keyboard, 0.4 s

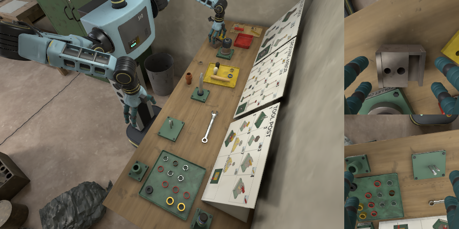R -182 613 440, 0 100 0, 56 0 83, 112, tips 19 -66 131, 19 66 131, -19 66 131, -19 -66 131. L 248 823 1194, 0 100 1, 77 0 64, 79, tips 19 48 131, 19 -48 131, -19 -48 131, -19 48 131. Base. Camera 1741, -7 83 56, 100 9 0

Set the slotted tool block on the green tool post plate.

L> a1 f18 x1
